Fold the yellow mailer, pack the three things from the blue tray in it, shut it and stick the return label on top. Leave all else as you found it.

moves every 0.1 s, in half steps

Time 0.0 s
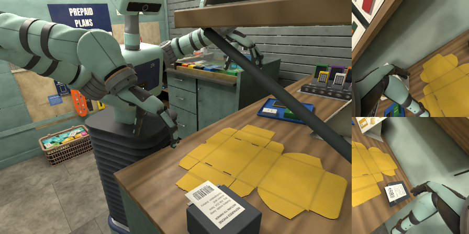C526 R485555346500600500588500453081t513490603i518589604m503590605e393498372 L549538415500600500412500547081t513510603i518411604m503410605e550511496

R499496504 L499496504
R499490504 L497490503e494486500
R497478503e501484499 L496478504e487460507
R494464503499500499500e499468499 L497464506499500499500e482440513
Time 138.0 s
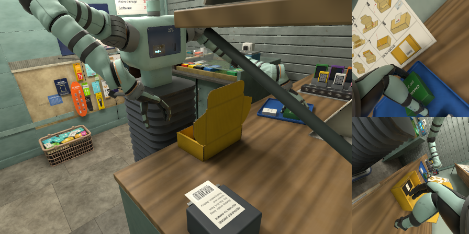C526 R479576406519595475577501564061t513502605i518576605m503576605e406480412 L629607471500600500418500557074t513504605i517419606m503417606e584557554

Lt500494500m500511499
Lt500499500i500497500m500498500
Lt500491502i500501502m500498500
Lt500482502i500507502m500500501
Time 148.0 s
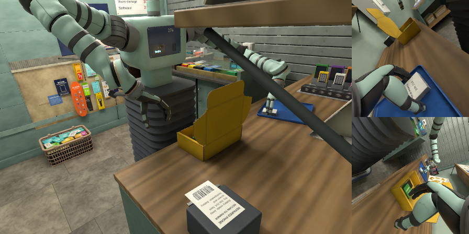C526 R479576406519595475577501564061t513502605i518576605m503576605e406480412 L607608483500600500550500587064t513499604i517422605m503422605e588550565

Lt500491500i500509500m500509500
Lt500487500i500513500m500512500
Li500511500m500512500
Lt500495500i500503500m500501500
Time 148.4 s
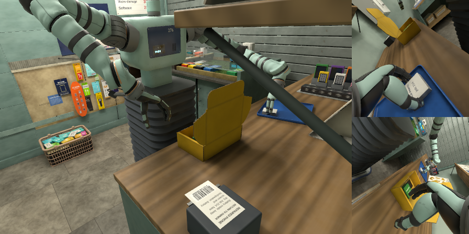C526 R479576406519595475577501564061t513502605i518576605m503576605e406480412 L607608483500600500550500587046t513491604i517432605m503432605e588550565

L499498502t500487499i500506500m500501500
Lt501479497i500510499m500502499
Li500512498m500505499
Lt502479496i500515498m500508499
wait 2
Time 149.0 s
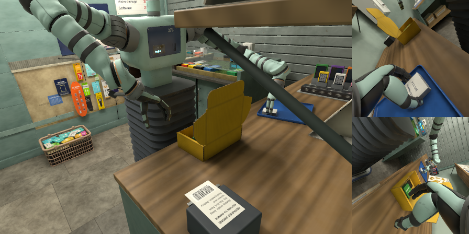C526 R479576406519595475577501564061t513502605i518576605m503576605e406480412 L607608483500600500550500587044t513488604i518432605m503431605e588550565

L494454498500496500500
L486412491500490500500
L471412479500480500500
L454430467500470500500
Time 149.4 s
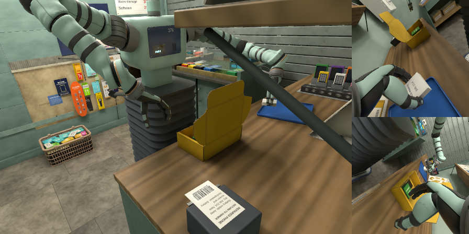C526 R479576406519595475577501564061t513502605i518576605m503576605e406480412 L603592480501600500539500592044t513488605i518432605m503431605e591543569

L447446461499466502500
L444460461499464502500
L440474463500464500500
L434482463499464502500e499514476
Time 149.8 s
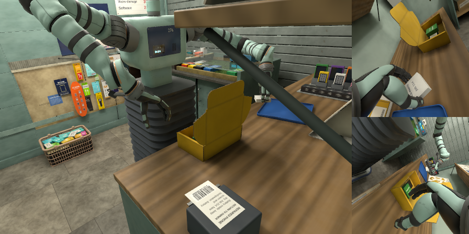C526 R479576406519595475577501564061t513502605i518576605m503576605e406480412 L590585471501600500513500599044t513488605i518432605m503431605e593539567

L430486465499464502500e494526469
L430490465500464500500
L430490465500464500500
L430490465499464502500
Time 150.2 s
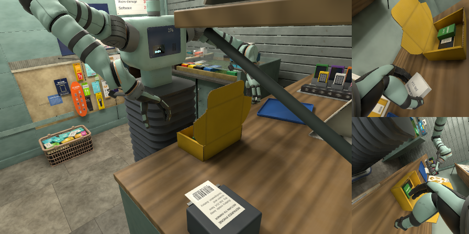C526 R479576406519595475577501564061t513502605i518576605m503576605e406480412 L576584464501600501488500599044t513488605i518432605m503431605e592546558

L430492465499464502500
L430492465500464500500
L429490467500464500500
L429490464498464499500
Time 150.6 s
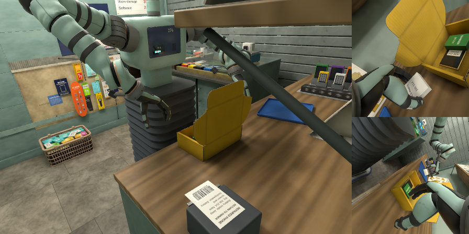C526 R479576406519595475577501564061t513502605i518576605m503576605e406480412 L559582454500600500458500591044t513488605i518432605m503431605e586553542

L425492456498466499500
L423494449500468500500
L426500439500476500500
L430508431500486500500
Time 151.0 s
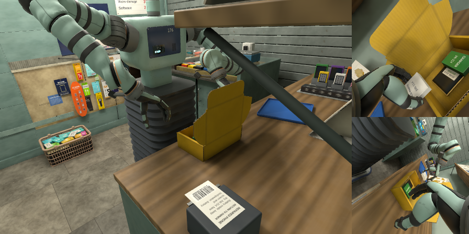C526 R479576406519595475577501564061t513502605i518576605m503576605e406480412 L542582441500600501440500580044t513488605i518432605m503431605e573559520

L440526434498492499500
L450546445497494500500
L472570469
L492586491
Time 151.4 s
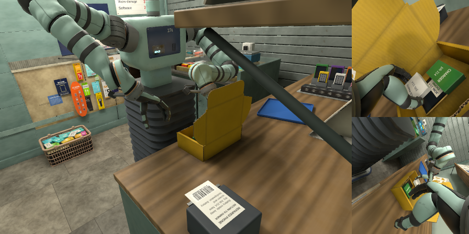C526 R478576405519595475577501564061t513502605i518576605m503576605e406480412 L533595430501600500437500578044t513488605i518432605m503431605e562560509

L502576501e498510509
L503554505499500502500t501484498i499511499m501506499e501504506
L503528505t500495500i500504500m500502500
Lt500501500i500499500m500499500
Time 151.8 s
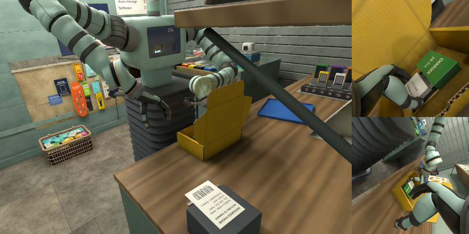C526 R479576406519595475577501564061t513502605i518576605m503576605e406480412 L533605431500600500437500578045t513489605i518432606m504431605e561562511

Lt500501500i500499500
Lt500501500i500498500m500498500
Lt500502500i500498500m500497500
Lt500505500i500495500m500495500
Li500496500m500497500
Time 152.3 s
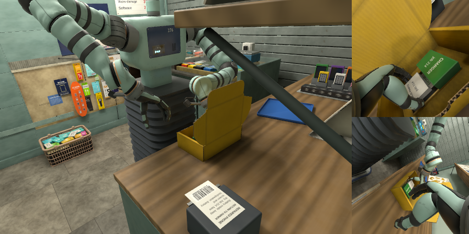C526 R479576406519595475577501564061t513502605i518576605m503576605e406480412 L533605431500600500437500578052t513493605i518428606m503428605e561562511

Lt500503500i500498500m500499500
hold
hold
Lt500499500
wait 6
R508488496499494502500t500504499i500494500m500494500 L500474503
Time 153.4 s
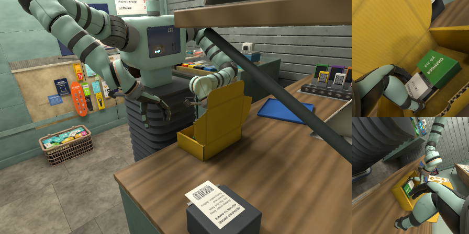C526 R479576405519595475577501564061t513502605i518576605m503576605e406480412 L533605431500600500437500578056t513495605i518426606m503426605e561562511

R516478493497488503500t500509499m500489500e514496496 L502446504
R519476490499486504500t500510500i500494500m500493500e514498496 L502420504
R519478490499486504500t500505500i500494500m500495500e515500494 L503404505500504500500
R519478490497486503500t500501500i500498500m500499500e512502495 L510414513500518500500
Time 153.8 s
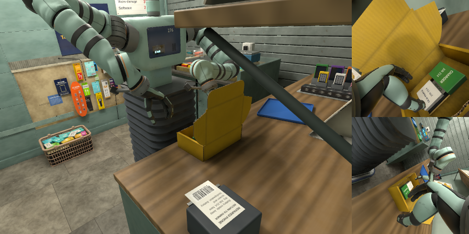C526 R483572403519595476570504571045t513511604i518569605m503568605e409479412 L533590431500600500438500578056t513495605i518426606m503426605e563560509

R517476488497486503500t500505500i500496500m500497500e512502495 L516434521501532498500
R519478490499486504500t500501500m500498500e514504493 L521454528501536498500
R519478490499486504500t500504500i500496500e514504493 L521468528500536500500t500498500i500502500m500503500
R519478490497486503500t500511498i500492499m500496499e514506493 L522478526500538500500t500496500i500504500m500505500
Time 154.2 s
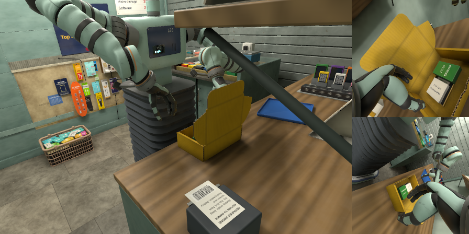C526 R487567399519596477560507580039t513514604i518565605m503565605e412479410 L538578437500600499464501593054t513494605i518427606m503428605e573555515

R519476490497486503500t499500500i500500501m501500500e514506493 L522480526500538500500m500505500
R516476490497486503500t500498500i500502500m500501500e515508492 L519478527502536501500t500496500i500504500m500505500
R516478490497486503500e518508491 L521478525502536501500t500496500i500505500m500504500
R519480490499488504500e525504492 L521480525500536500500
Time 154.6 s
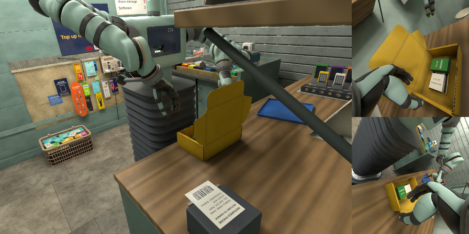C526 R491562396518596478551510585038t513514604i518565605m504565605e415481409 L543574442500600500492500600044t513489605i518432606m503433605e582550523

R519478490497488503500 L521480525500536500500i500501500
R518478491497486503500 L521480522500538500500t500491499i500505499m500504499
R519482493498486506500 L519480518500538500500t499500500i500501500m500501500
R519486495496486505500 L518480513501536498500t500493499i500506499m500502499
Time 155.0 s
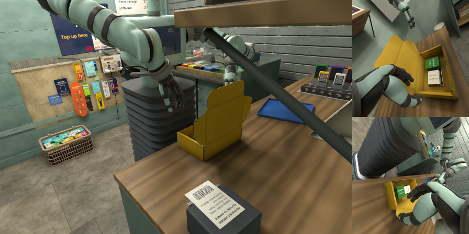C526 R495559394517596479541513590039t513514604i518565605m503566605e421480408 L547570446501600499521500598036t513485604i518436605m503436605e587546530

R518488497497486503500 L518482507500536497500t500503500i500499500m500498500
R518490497497486503500 L515482504500536497500t500502500
R520492498497486503500 L514482502501536496500
R520494501499486504500 L514484499499536494500
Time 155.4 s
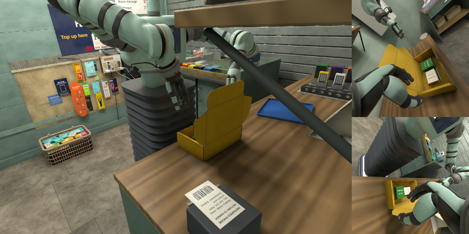C526 R500557393517596479531515594039t513514604i518565605m503566605e428480407 L551567446504600499547499588039t513486604i518435605m503434605e590542531

R522496502499486504500 L514484496499536494500
R520498504497486503500 L514484493499536494500
R520502504497486503500 L512484492499536494500
R522502505497486503500 L510484491498536493500
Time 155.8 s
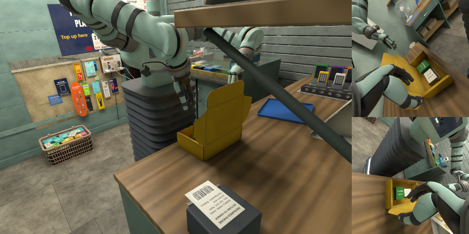C526 R504558393516597480521516596039t513514604i518565605m503566605e435481406 L554564444507600497567498574039t513487604i518435605m503434605e590538528

R520502507497486503500 L510484491498536493500
R519502505497488503500 L510484491499536494500e490492471
R519502505497488503500 L510484491499536494500
R520502507497486503500 L510486491499536492500
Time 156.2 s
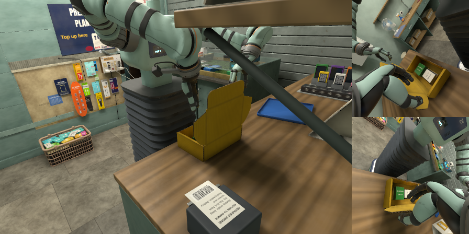C526 R509559394516597480509518598039t513514604i518565605m503566605e442482406 L557561441511599493587494549039t513487604i518435605m503434605e589536522

R520502507499486504500 L510484491499536492500
R512500505 L510486491498534493500
L510488491498534493500
L506488489499536494500
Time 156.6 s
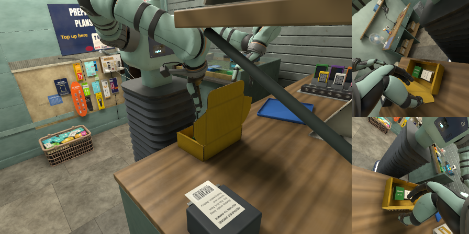C526 R512560394515597481504519598039t513514604i518565605m503566605e447482407 L559559438513598489597490523039t513487604i518435605m503434605e587532516

L505492488501536493500
L502496488499536492500
L502498488498536493500
L499504489498536493500
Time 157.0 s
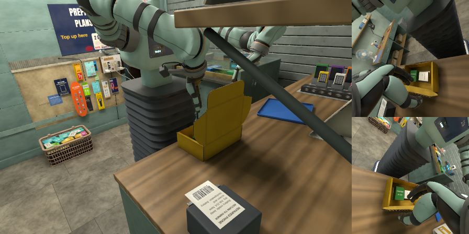C526 R512560394515597481504519598039t513514604i518565605m503566605e447482407 L560559435514598484599485495039t513487604i518435605m503434605e584528509

L495508488498532493500
L495504493498518496500
L497498500500506497500
hold
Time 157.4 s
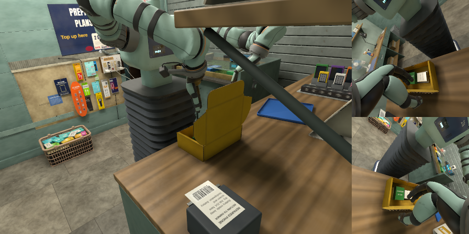C526 R511560394515597481504519598039t513514604i518565605m503566605e447482407 L559560433514597482597483483039t513487604i518435605m503434605e581527505

hold
hold
hold
R502498501
hold
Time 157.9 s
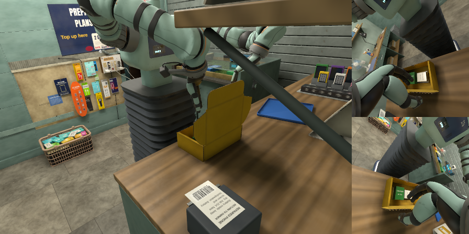C526 R512560394515597481504519598039t513514604i518565605m503566605e447483407 L559560433515597482597482483039t513487604i518435605m503434605e581527505

R500498503
hold
hold
R497518503 L499518502
R497540503 L499540502
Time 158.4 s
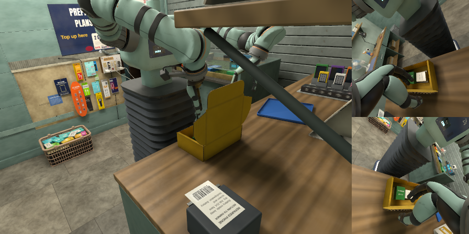C526 R512563394515597481504519598039t513514604i518565605m503566605e447484406 L559563433515597482597482483039t513487604i518435605m503434605e580528505

R499546502 L499546502
R497542503498502499500t500503500i500498500m500497500 L500544503499500502500t500497500i500502500m500502500
R497530503t500505500i500495500m500495500 L500530503t500495500i500504500m500504500
R497516503 L500514503t500495500i500504500m500504500
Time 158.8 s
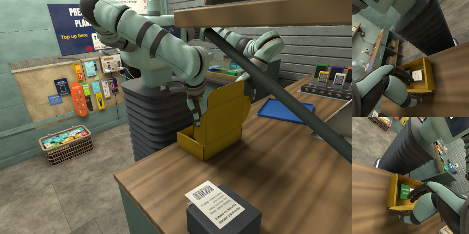C526 R512571394515597481505519598035t513516604i518564605m503563605e448489405 L560572433514597482597483483036t513485605i518437605m503436605e579534506

R499504504500502497500t500504500i500496500m500495500 L499504504498498499500t500495500i500504500m500504500
R497498503t500503500i500496500m500495500 Lt500496500i500504500m500504500
Rt500503500i500496500m500495500 L502496504499498502500t500496500i500504500m500504500
R499496502500502500500t500503500i500496500m500495500 L502496504499498502500t500496500i500504500m500504500
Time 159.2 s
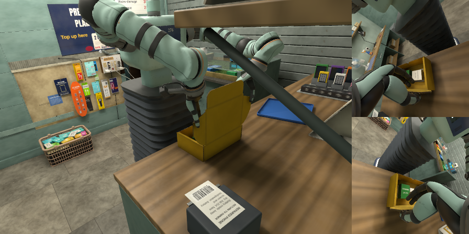C526 R511572394516597480506519598025t513520604i518558605m503557605e448490405 L560572433514597481597483485025t513479605i518442605m503441605e579535506

R496498505503506500500t500504500i500496500m500495500 L498498506497496503500t500496500i500504500m500504500
R494498508505508497500t500504500i500496500m500495500 L495498509498492506500t500496500i500504500m500504500
R492496509507510495500t500504500i500496500m500495500 L494496513496488507500t500496500i500504500m500504500
R488496511507514495500t500499500i500496500m500495500 L493498515498486509500t500496500i500504500m500504500
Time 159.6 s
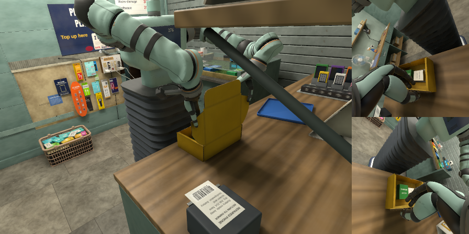C526 R510573395517597483512515598018t513523604i518554605m503552605e445490404 L559573434512597480599486491017t513476605i518446605m503445605e581537510

R490498515509516495500i500496500m500495500 L490498515497486510500t499500500i500504500m500504500
R490498518511516493500i500496500m500500499 L488498514494484511500t500501500i500504500m500504500
R490498518510516491500i500496500m500501500 L487500513495484512500i500504500m500499500
R492500519510518491500t501500500i500496500 L484500513494482513500i500504500m500499500
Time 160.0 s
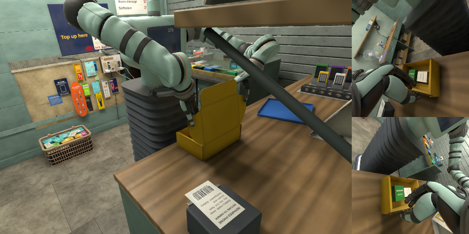C526 R508573399521597488527506596017t512520605i518549605m503550605e438491403 L556573437505597478600496505015t512477605i518451605m503448605e582542515

R493500520510522491500i500496500 L483500512491478514500i500505500
R496500520510526488500i500496500 L482502509490474512500i500505500e494540532
R499500520510528485500i500495500 L481502507488472511500i500505500e490544534
R499502520510530485500t501509499i500497499m500498499 L482502506487470513500t502490498i499503498m500502499
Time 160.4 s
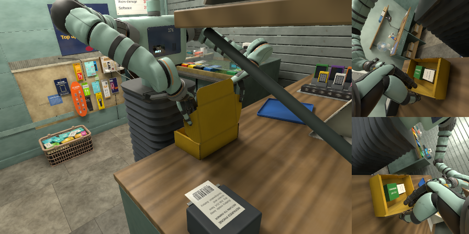C526 R508573402527596490543497590017t512518605i518545605m504551606e430493403 L552573438502596471597504522015t511479605i518456606m504447605e582550523

R499502520507532485500t503521495i499492496m500494498 L482502506485468511500t503478493i499509495m500506498
R499502523506532484500t504531489i498486492m500491496 L481504505485468508500t505468487i499514491m500509496
R501504524503532484500t506532487i499486492m500490496 L479504506485468506500t506469486i499513492m500509496
R501506524500532482500i499489494m500490495 L476508506483468504500t506474488m500509496
